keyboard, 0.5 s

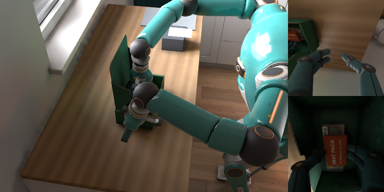R -19 898 896, 1 100 -1, -97 1 24, 53, tips 0 -35 146, 12 35 146, -12 35 146. L -65 800 643, -28 93 25, -28 17 -94, 29, tips 0 24 145, 12 -22 146, -12 -23 146. Base. Camera 951, -1 71 71, 100 1 0

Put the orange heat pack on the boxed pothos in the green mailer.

R> d1 r20 thumb 0 -10 1 index 0 7 1 middle 0 7 1 L> z16 thumb 0 8 0 index 0 -8 0 middle 0 -8 0
